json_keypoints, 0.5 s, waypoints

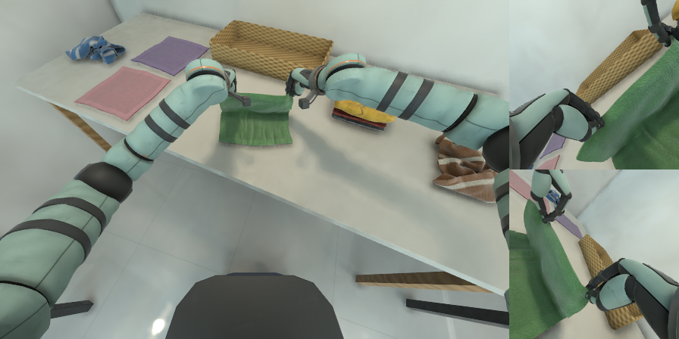R 686 -113 101, 30 13 -95, 85 40 33, 0, tips 13 40 102, 18 48 106, 4 39 101. L 686 67 101, 32 -3 -95, -94 10 -33, 0, tips 11 -43 100, 17 -40 103, 2 -47 105. Base. Head 0 45. Camera 202 -1 466, 51 0 -86, 0 -100 0
{"right": {"points": [650.0, -128.9, 214.9, 677.1, -116.8, 98.2, 694.2, -108.7, 104.7], "thumb": [12.5, 40.3, 101.6], "index": [18.4, 47.9, 105.8], "middle": [3.6, 38.5, 101.0]}, "left": {"points": [647.1, 71.1, 214.7, 676.6, 68.1, 98.0, 695.4, 66.2, 104.5], "thumb": [11.2, -42.7, 100.3], "index": [17.5, -40.3, 103.0], "middle": [2.4, -47.2, 105.1]}, "base": [0.0, 0.0, 0.000], "head": [-0.001, 0.780]}

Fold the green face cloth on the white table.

{"right": {"points": [592.6, -133.3, 186.8, 629.3, -116.4, 73.4, 645.7, -108.5, 81.6], "thumb": [17.0, 63.0, 87.7], "index": [15.6, 24.8, 94.3], "middle": [3.8, 36.5, 99.9]}, "left": {"points": [588.3, 72.5, 187.3, 628.5, 68.9, 73.9, 646.6, 67.1, 82.1], "thumb": [17.1, -62.5, 88.1], "index": [15.7, -26.1, 94.4], "middle": [4.0, -35.6, 99.2]}, "base": [0.1, 0.1, 0.000], "head": [0.001, 0.779]}
